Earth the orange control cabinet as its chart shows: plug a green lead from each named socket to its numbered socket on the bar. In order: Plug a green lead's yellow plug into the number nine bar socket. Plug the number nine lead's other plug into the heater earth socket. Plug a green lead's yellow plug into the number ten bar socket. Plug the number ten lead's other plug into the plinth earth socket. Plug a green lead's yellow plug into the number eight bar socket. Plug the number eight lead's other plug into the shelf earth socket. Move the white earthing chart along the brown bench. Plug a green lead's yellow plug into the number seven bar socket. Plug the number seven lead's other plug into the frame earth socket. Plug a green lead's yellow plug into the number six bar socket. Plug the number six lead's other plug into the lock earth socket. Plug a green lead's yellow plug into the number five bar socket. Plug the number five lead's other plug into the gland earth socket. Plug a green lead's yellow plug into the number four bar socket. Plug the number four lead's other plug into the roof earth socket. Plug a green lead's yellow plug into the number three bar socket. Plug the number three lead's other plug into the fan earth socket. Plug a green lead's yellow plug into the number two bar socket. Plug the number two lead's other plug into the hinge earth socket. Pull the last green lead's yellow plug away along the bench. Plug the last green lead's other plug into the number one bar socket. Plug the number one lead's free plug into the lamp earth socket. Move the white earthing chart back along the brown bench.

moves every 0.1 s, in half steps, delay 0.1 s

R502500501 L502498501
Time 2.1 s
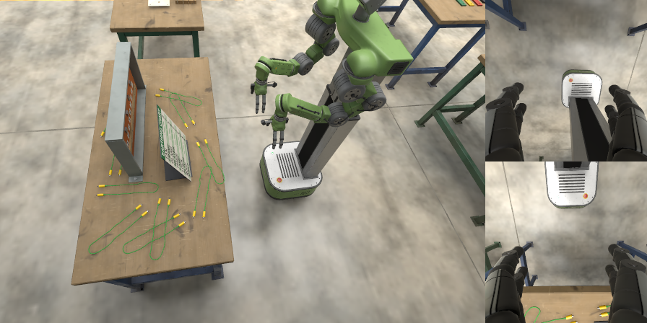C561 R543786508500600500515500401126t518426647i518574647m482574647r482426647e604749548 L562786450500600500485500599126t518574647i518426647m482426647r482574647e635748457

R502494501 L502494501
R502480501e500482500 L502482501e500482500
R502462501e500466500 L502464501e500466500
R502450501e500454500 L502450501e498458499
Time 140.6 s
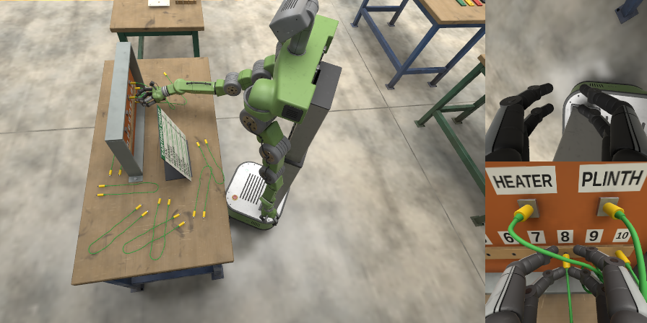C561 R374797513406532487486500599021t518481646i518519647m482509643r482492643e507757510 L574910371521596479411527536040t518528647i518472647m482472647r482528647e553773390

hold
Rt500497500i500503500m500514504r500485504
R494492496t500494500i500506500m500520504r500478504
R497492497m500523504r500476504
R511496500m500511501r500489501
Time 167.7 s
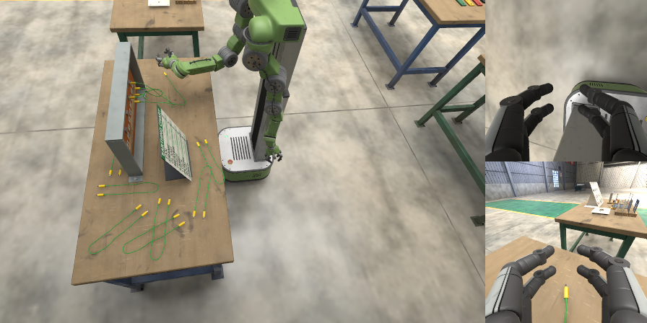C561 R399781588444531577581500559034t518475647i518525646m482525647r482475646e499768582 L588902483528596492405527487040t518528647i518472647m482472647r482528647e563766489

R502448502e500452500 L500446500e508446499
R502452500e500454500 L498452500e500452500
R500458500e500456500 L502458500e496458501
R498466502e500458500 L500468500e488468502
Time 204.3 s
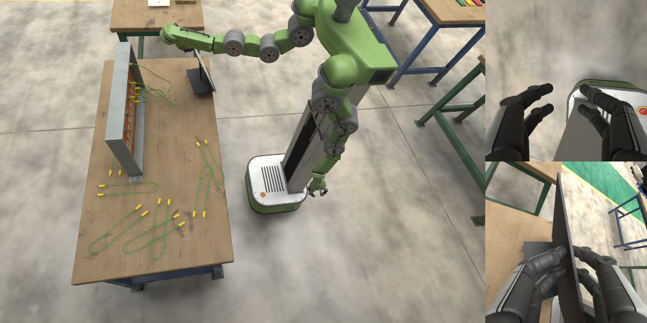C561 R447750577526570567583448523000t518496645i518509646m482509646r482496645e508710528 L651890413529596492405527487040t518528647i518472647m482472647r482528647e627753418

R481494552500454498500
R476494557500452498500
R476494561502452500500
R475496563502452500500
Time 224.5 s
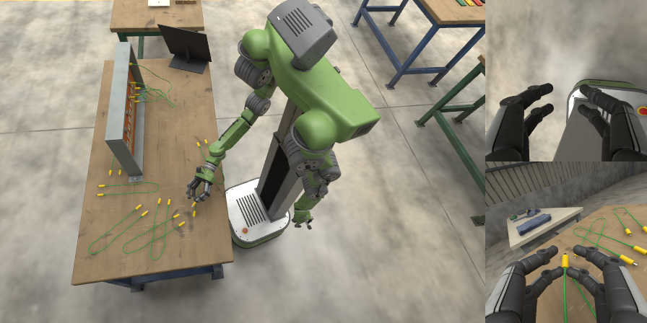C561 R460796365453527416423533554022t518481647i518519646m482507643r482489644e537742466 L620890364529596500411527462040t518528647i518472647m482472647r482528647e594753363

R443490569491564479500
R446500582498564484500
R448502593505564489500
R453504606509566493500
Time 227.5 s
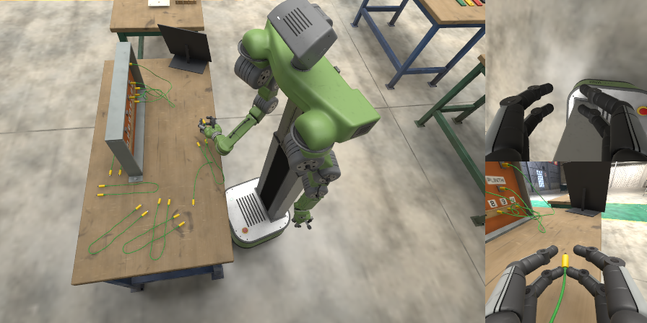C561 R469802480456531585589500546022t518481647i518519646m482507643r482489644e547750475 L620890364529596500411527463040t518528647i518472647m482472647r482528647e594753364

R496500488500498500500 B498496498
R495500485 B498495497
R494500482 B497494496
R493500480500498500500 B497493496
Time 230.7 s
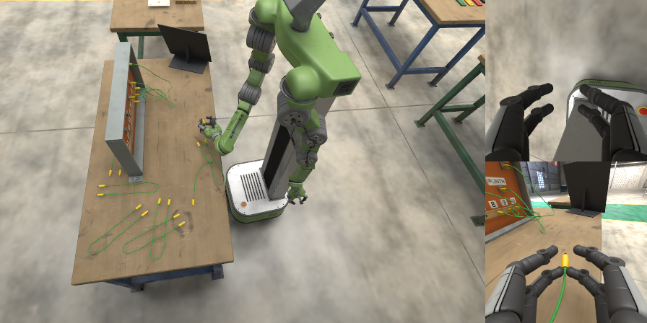C561 R469802480456530584589500546022t518481647i518519646m482507643r482489644e528754491 L616890401529596495406527478040t518528647i518472647m482472647r482528647e590753405

R491500457 B493485491
R491500459500496498500 B493485491
R492500460 B494486492
R492500462498496500500 B494487492
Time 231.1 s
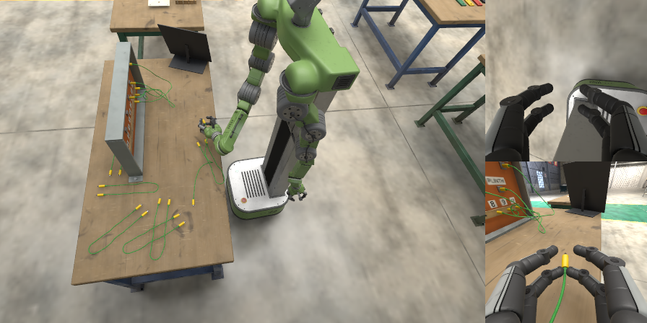C561 R469802480456530585589500546022t518481647i518519646m482507643r482489644e527753491 L616890407529596494406527481040t518528647i518472647m482472647r482528647e590753411

R491498464 B494487492
R493498464500496500500 B494487493
R492500464500496500500 B494488493
R494500468 B494488493
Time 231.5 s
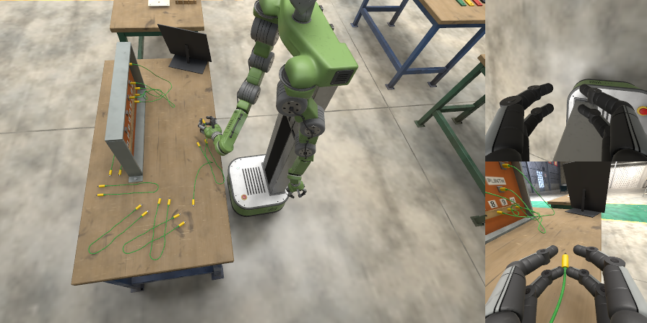C561 R469802480456530585589500546022t518481647i518519646m482507643r482489644e527752491 L616890411529596494405527483040t518528647i518472647m482472647r482528647e591753417

R493500470498498500500 B495489493
R495500471498496500500 B495490494
R494500475 B496490495
R494500475 B496490495
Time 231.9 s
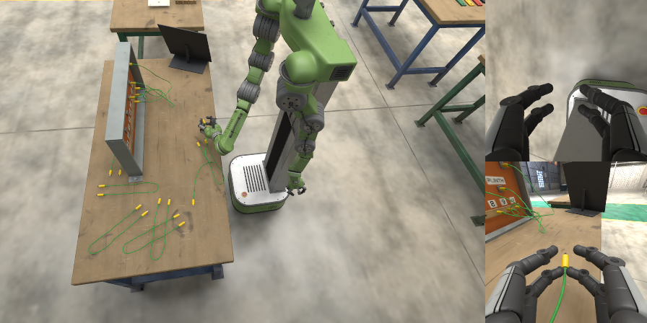C561 R469802481456530584589500546022t518481647i518519646m482507643r482489644e527750491 L616890415529596493405527485040t518528647i518472647m482472647r482528647e591753421

R494500477500498500500 B496492495
R495500479 B496493495
R497498481498498500500 B497493496
R496498483498498500500 B497494497
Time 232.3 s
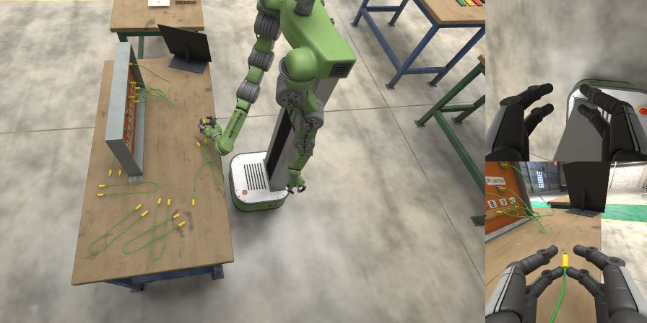C561 R469802480456530585589500546022t518481647i518519646m482507643r482489644e526749490 L616890418528596493405527486040t518528647i518472647m482472647r482528647e591753424

R496500487 B498495497
R497500490500498500500 B498495497
R497500492 B498496498
R499500494 B498497499
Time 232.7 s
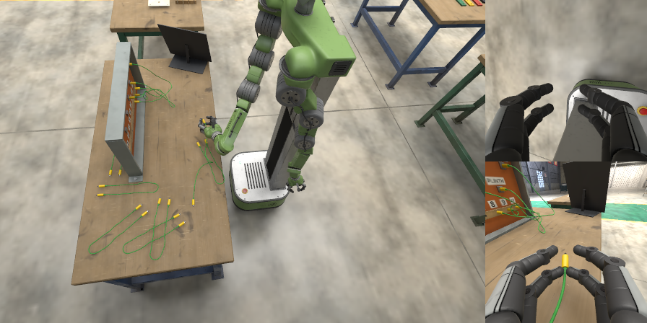C561 R469802481456530584589500546022t518481647i518519646m482507643r482489644e526748490 L617890420528596492405527487040t518528647i518472647m482472647r482528647e591753426

R501500496
B500499499
R498500500
hold
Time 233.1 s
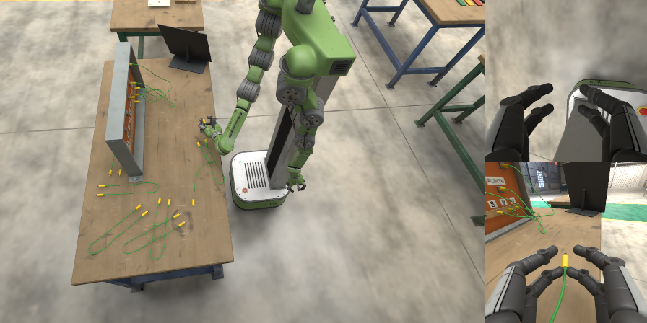C561 R469802481456530584589500546022t518481647i518519646m482507643r482489644e526748490 L617890420528596492405527487040t518528647i518472647m482472647r482528647e591753427

hold
hold
R499500510504488503500
R496498516507472505500
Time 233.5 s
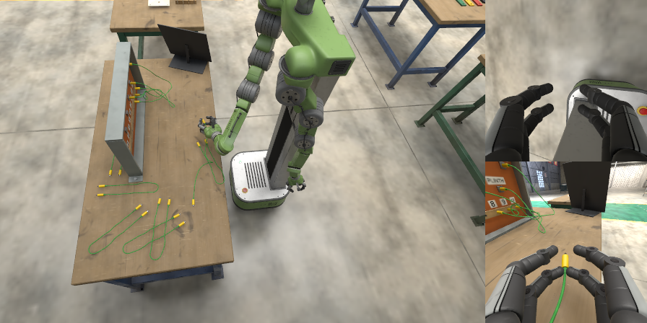C561 R469802481453529583587500549022t518481647i518519646m482507643r482489644e527749491 L617890420528596492405527487040t518528647i518472647m482472647r482528647e591753427

R493498519509458507500
R493498519509448507500
R496498518507442507500
R498500514505440507500
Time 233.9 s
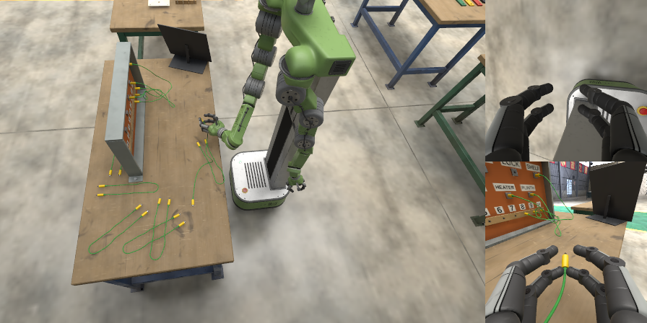C561 R467801484426523563565500576022t518481647i518519646m482507643r482489644e538758511 L617890420528596492405527487040t518528647i518472647m482472647r482528647e591753427

R499502508502440502500
R499504506500438498500
R498502502499440496500
R500502500497440494500
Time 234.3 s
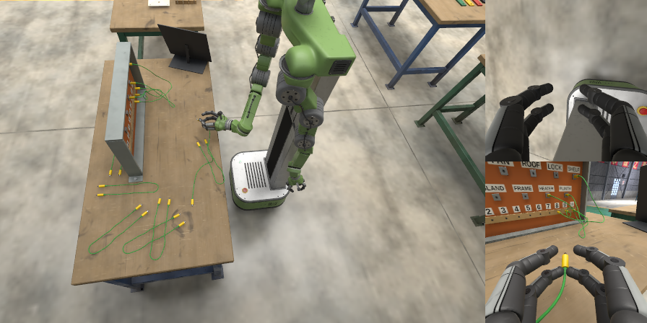C561 R466802484406523526527500596022t518481647i518519646m482507643r482489644e547760536 L617890420528596492405527487040t518528647i518472647m482472647r482528647e591753427

R502502498497442492500
R504502497499446492500
R509500495501452494500
R513500496501456496500
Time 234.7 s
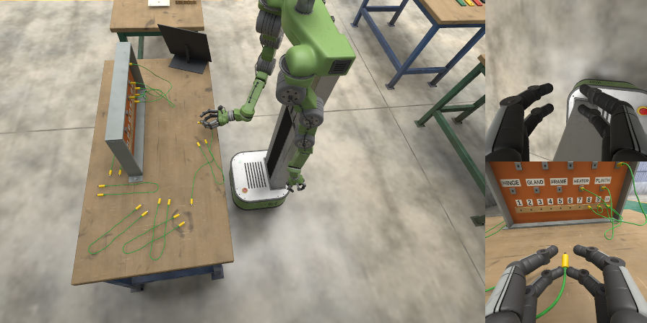C561 R467802482405529489489500599022t518481647i518519646m482507643r482489644e555755554 L617890421528596492405527487040t518528647i518472647m482472647r482528647e591753427

R513500496501464496500
R512500498500474498500
R506500499500486500500
hold
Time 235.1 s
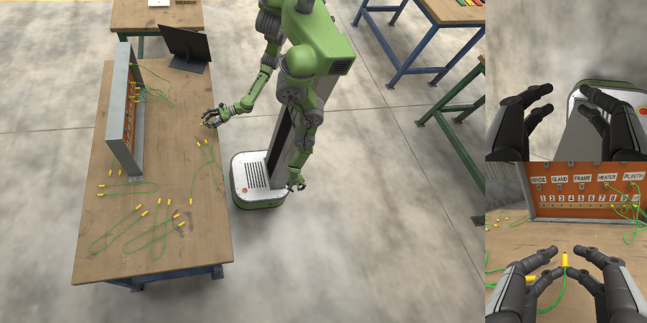C561 R469802481409531471470500595022t518481647i518519646m482507642r482489644e562752559 L617890421528596492405527487040t518528647i518472647m482472647r482528647e591753427

hold
hold
hold
B501497500
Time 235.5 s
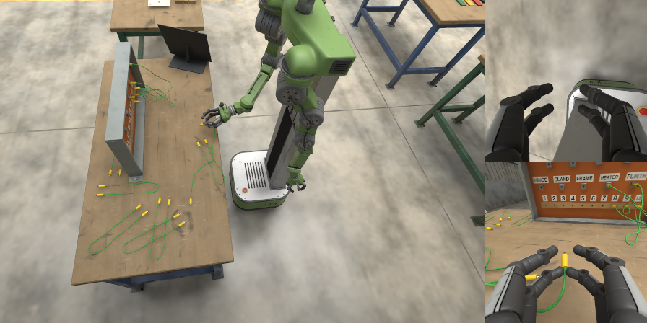C561 R469802481409531471470500595022t518481647i518519646m482507642r482489644e562752559 L617890421528596492405527487040t518528647i518472647m482472647r482528647e591753427

B506488500
B512475500
B517462500
B522452500
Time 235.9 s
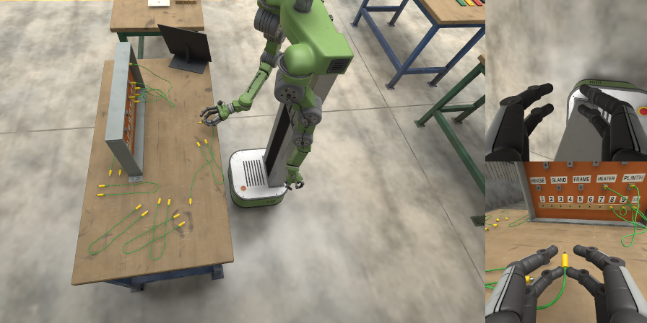C561 R463802491409531471470500595022t518481647i518519646m482507642r482489644e557752568 L610890431528596493405527487040t518528647i518472647m482472647r482528647e586753435

B525446500
B526444500
B525446500
B522452500
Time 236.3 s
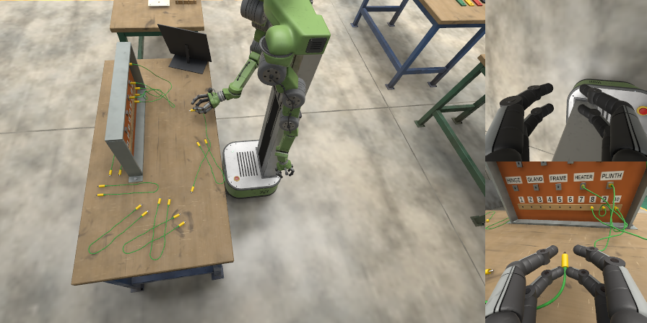C561 R450802512409531471470500595022t518481647i518519646m482507642r482489644e543752590 L597889451528596492405527487040t518528647i518472647m482472647r482528647e572753457

B518461500
B513472500
B507485500
hold
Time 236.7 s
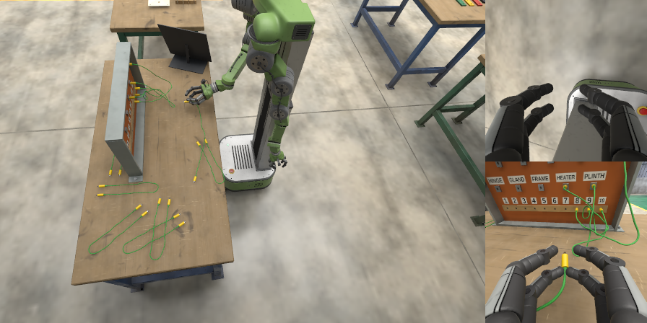C561 R442802524409531471470501595022t518481647i518519646m482507642r482489644e535752602 L590889463529595492405527487040t518528647i518472647m482472647r482528647e565753469

hold
hold
hold
hold
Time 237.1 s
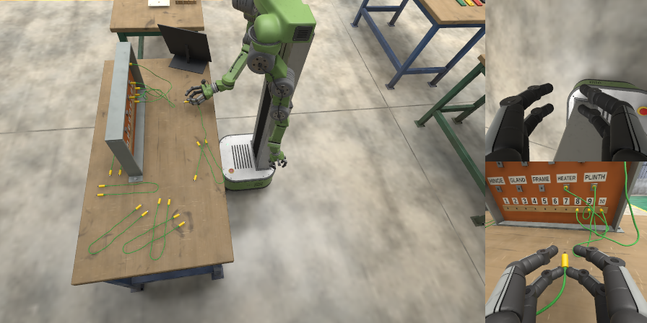C561 R443802522409531471470500595022t518481647i518519646m482507642r482489644e536752601 L590890462528596493405527487040t518528647i518472647m482472647r482528647e565753469

hold
hold
hold
hold
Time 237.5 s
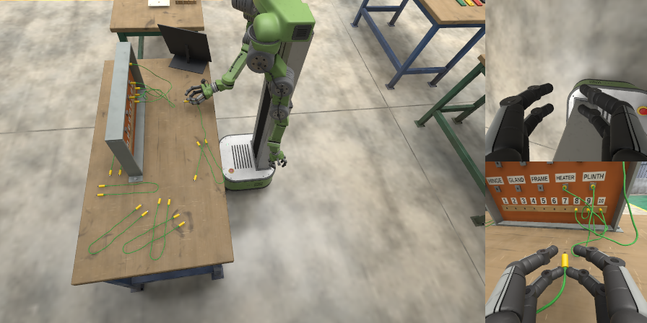C561 R443802523409531471470500595022t518481647i518519646m482507642r482489644e536752602 L590890463528596492405527487040t518528647i518472647m482472647r482528647e565753469

R497498496
R478494481500506500500
R456488464500512498500
R433480445501516496500
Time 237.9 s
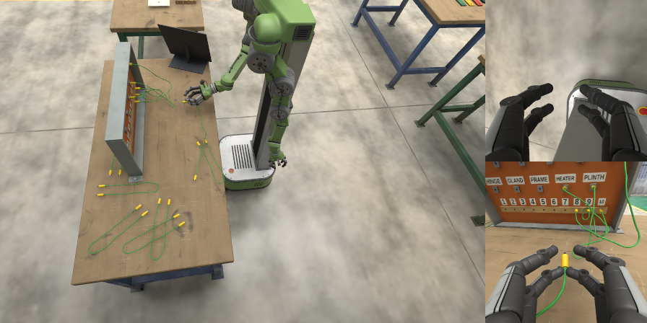C561 R437800518408531476475500597022t518481647i518519646m482506642r482489644e533754596 L590890463528596492405527487040t518528647i518472647m482472647r482528647e565753469

R416478432501520496500
R404478435503518496500
R396482446503514496500
R388490463501508496500
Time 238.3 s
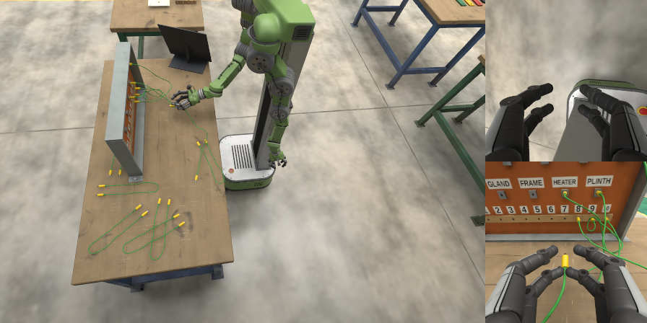C561 R419796506406533487486499599022t518481647i518519646m482506642r482489644e521758576 L590890463528596492405527487040t518528647i518472647m482472647r482528647e565753469

R384494477498504498500
R389498485
R401500489
R422500492
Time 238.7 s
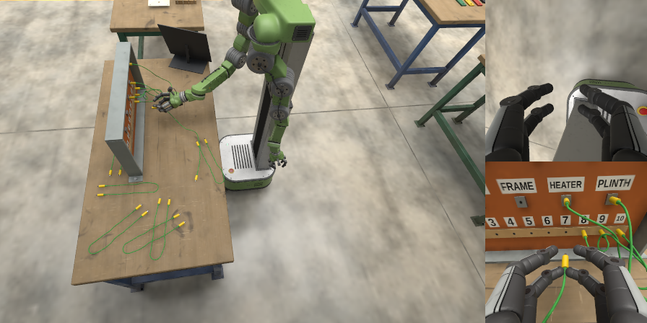C561 R395796502406533489488500599022t518481647i518519646m482506642r482489644e507757561 L590890463528596492405527487040t518528647i518472647m482472647r482528647e565753469

R446500495
R474500499
hold
hold
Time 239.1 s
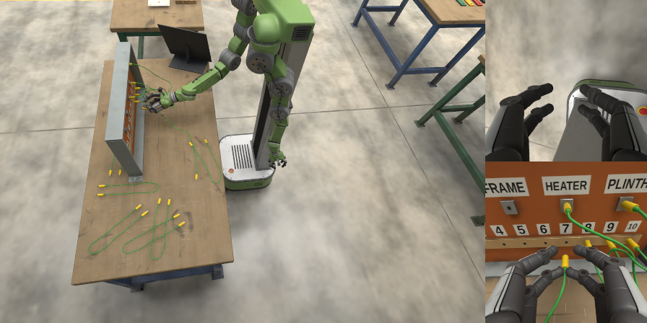C561 R387796501406534488488500599022t518481647i518519646m482506642r482489644e502756558 L590890462528596492405527487040t518528647i518472647m482472647r482528647e565753469

R502500502
R500500502
R492502503499498504500
R479506505498494512500
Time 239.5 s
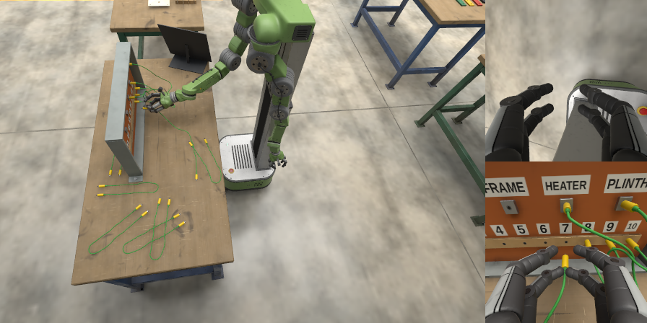C561 R387796501406532488487500599022t518481647i518519646m482506642r482489644e502756558 L590890463528596492405527487040t518528647i518472647m482472647r482528647e565753469

R469506504498494512500
R466504499499496506500
R468500498
R474500499
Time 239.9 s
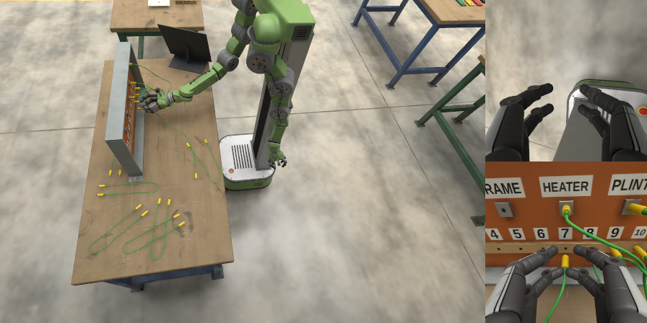C561 R380797501405527485484500599022t518481647i518519646m482506642r482489644e498757556 L590890463528596492405527487040t518528647i518472647m482472647r482528647e565753469

R482498498
R486498498
R490498501
hold
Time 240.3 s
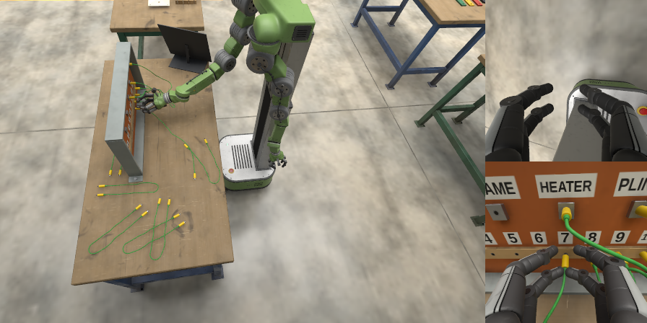C561 R377797500405527485484500599022t518481647i518519646m482505641r482489644e495756554 L590890463528596492405527487040t518528647i518472647m482472647r482528647e565753469

hold
hold
hold
hold
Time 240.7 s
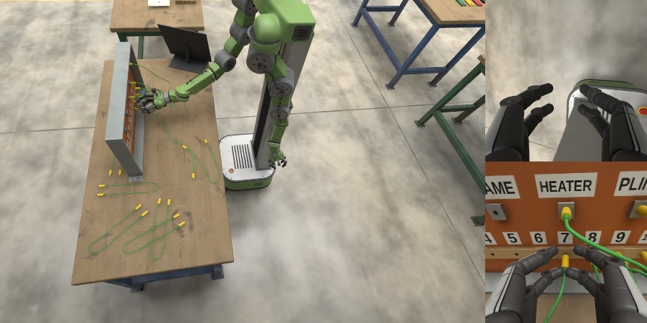C561 R377797500405528485484500599022t518481647i518519646m482505641r482489644e495756554 L590890463528596492405527487040t518528647i518472647m482472647r482528647e565753469

R492498501
R484498500
R480498499
R476498499
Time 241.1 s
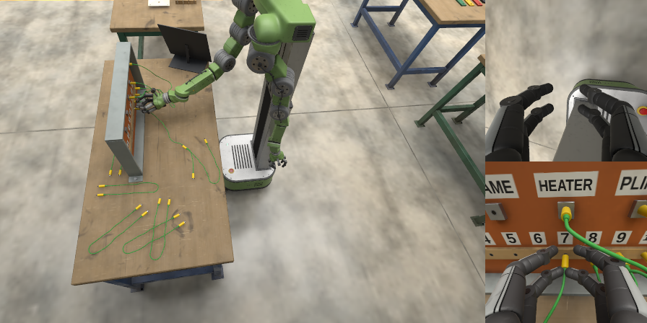C561 R376797500405528485484500599022t518481647i518519646m482505640r482488644e494755554 L590890463528596492405527487040t518528647i518472647m482472647r482528647e565753469

R474498499
hold
R482494500
R492494501
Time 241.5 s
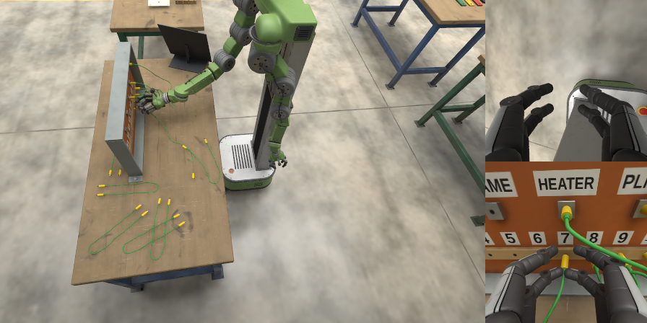C561 R376797500405528485484500599022t518481647i518519646m482504639r482488643e493755553 L591890463528596492405527487040t518528647i518472647m482472647r482528647e565753469

R498496502
R502496502
R502496502
hold
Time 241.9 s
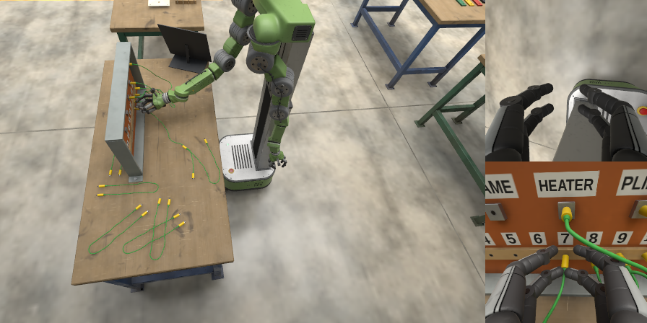C561 R376797500405528485484500599022t518481647i518519646m482504640r482488644e494755554 L590890463528596492405527487040t518528647i518472647m482472647r482528647e565753469

hold
R500498502m500518507r500491503
Rm500521508r500490504
R500500502500502500500m500523508r500489504
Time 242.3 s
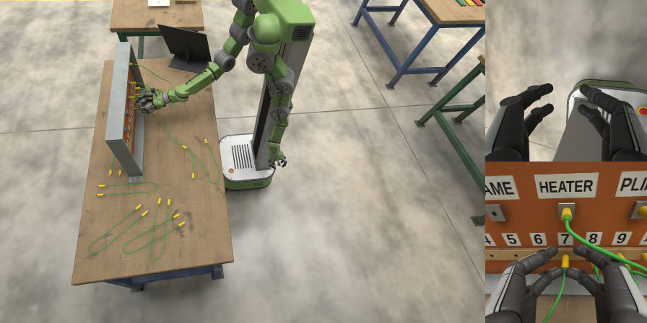C561 R376796500405527485484500599022t518481647i518519646m482516646r482483646e494755554 L590890463528596492405527487040t518528647i518472647m482472647r482528647e565753469

R502502500501502496500m500506502r500496501
R502502498501502494500m500497499r500501499
R503500496501502494500
Rm500496499
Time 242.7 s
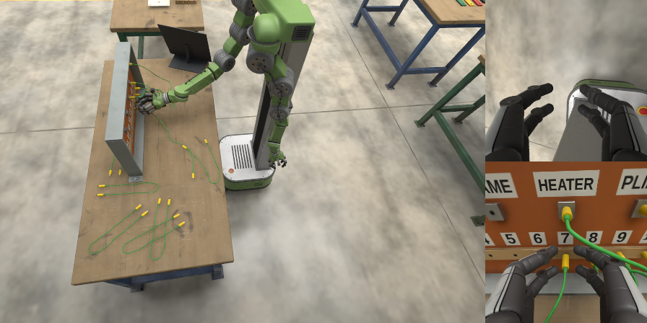C561 R376797500406531486486500599022t518481647i518519646m482521647r482480647e494755553 L590890463528596492405527487040t518528647i518472647m482472647r482528647e565753469

R502500500
hold
hold
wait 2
R502496502
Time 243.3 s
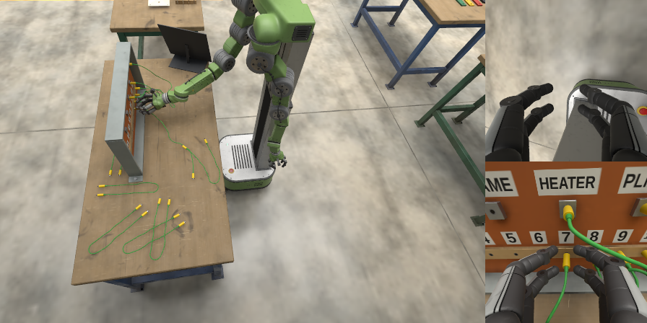C561 R377797500406531487486500599022t518481647i518519646m482519647r482480646e494754553 L590890463528596492405527487040t518528647i518472647m482472647r482528647e565753469

hold
hold
hold
Rm500491500r500509500
